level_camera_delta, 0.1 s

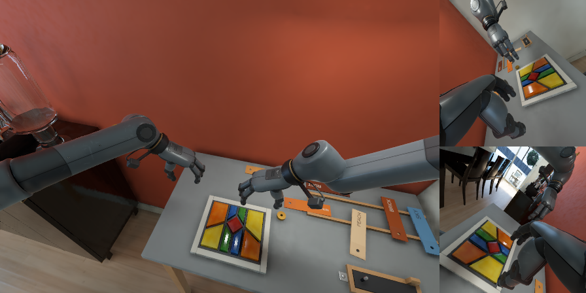R 118 529 310, 0 100 0, -97 0 25, 77, tips 16 0 123, 28 94 125, 6 93 125, -13 40 67. L -111 528 396, 1 100 0, -100 1 0, 59, tips 16 -9 123, 27 -84 125, 6 -84 125, -13 -40 66. Base. Camera 683, 0 70 71, 100 0 0

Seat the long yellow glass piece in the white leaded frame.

done
